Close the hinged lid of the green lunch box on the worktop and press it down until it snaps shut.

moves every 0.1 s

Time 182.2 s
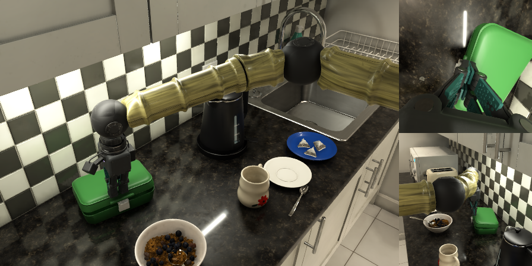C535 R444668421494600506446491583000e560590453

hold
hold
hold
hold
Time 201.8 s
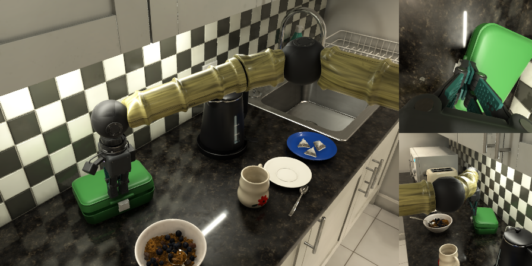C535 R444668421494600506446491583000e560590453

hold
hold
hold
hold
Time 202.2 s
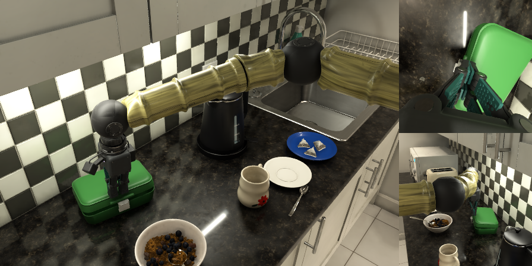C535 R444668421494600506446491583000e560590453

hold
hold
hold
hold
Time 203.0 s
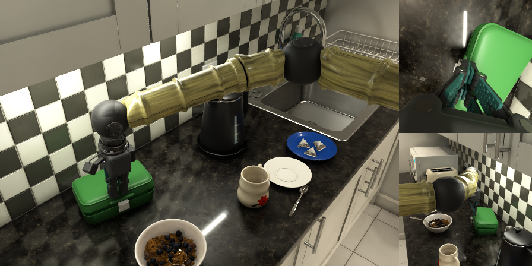C535 R444668421494600506446491583000e560590453

hold
hold
hold
hold
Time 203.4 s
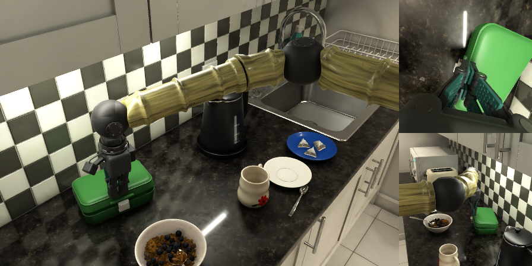C535 R444668421494600506446491583000e560590453

hold
hold
hold
hold
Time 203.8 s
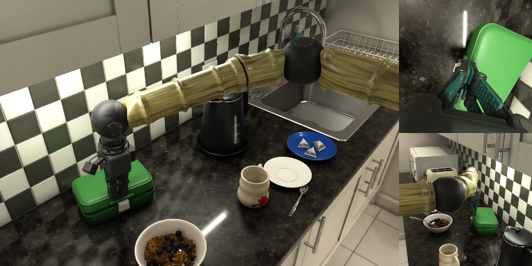C535 R444668421494600506446491583000e560590453

hold
hold
hold
hold
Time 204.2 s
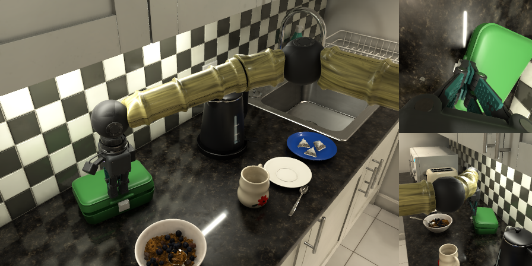C535 R444668421494600506446491583000e560590453

hold
hold
hold
hold
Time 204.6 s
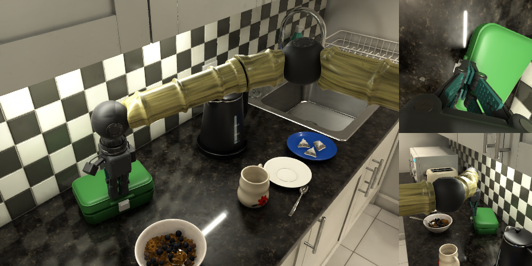C535 R445670421494600506445492583000e560590453

R500529503
hold
hold
hold
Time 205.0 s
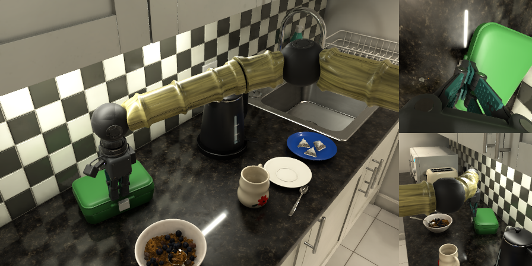C535 R445670421495600506445492583000e560591453

hold
hold
hold
hold
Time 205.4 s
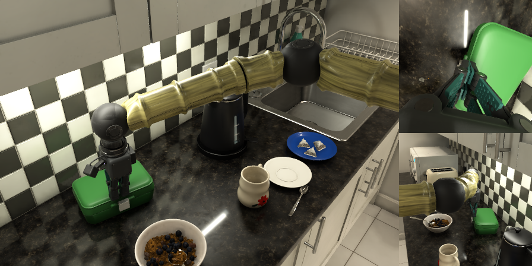C535 R445670421495600506445492583000e560591453

hold
hold
hold
hold
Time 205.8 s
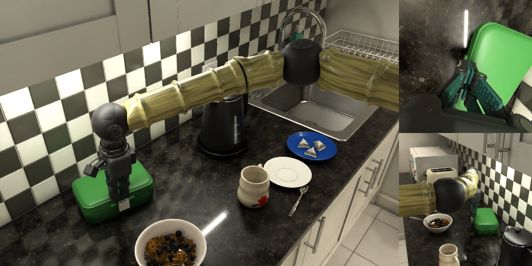C535 R445670421495600506445492583000e560591453

hold
hold
hold
hold
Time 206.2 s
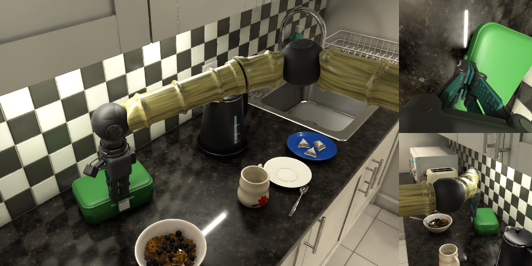C535 R445670421495600506445492583000e560591453

hold
hold
hold
hold
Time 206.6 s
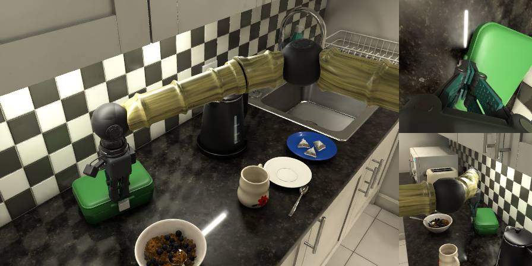C535 R445670421495600506445492583000e560591453

hold
hold
hold
hold
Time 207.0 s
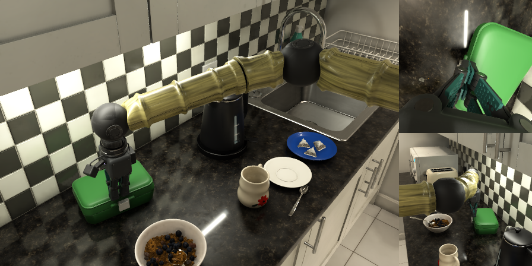C535 R445670421495600506445492583000e560591453

hold
hold
hold
hold
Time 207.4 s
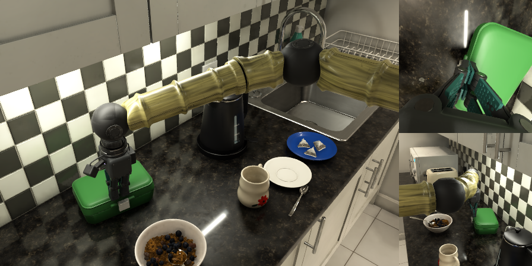C535 R445670421495600506445492583000e560591453

hold
hold
hold
hold
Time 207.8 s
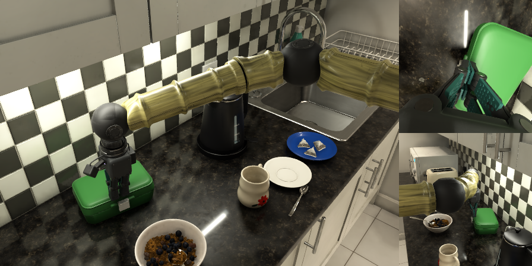C535 R445670421495600506445492583000e560591453

hold
hold
hold
hold
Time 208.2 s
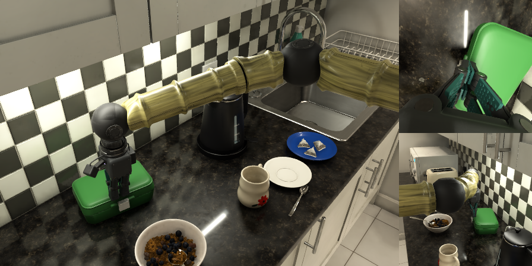C535 R445670421495600506445492583000e560591453

hold
hold
hold
hold
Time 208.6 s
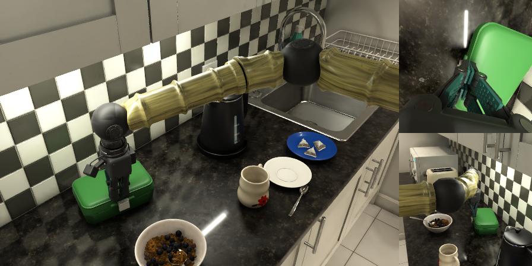C535 R445670421495600506445492583000e560591453

hold
hold
hold
hold
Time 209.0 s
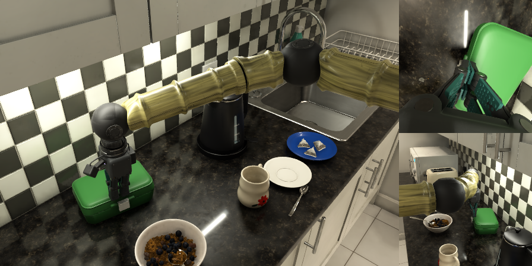C535 R445670421495600506445492583000e560591453

hold
hold
hold
hold
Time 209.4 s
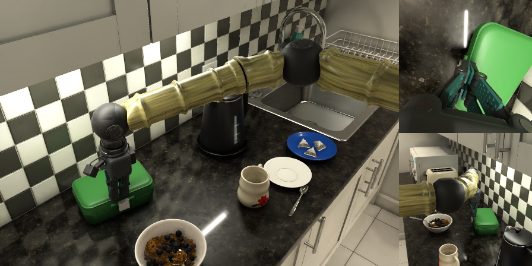C535 R445670421495600506445492583000e560591453

hold
hold
hold
hold
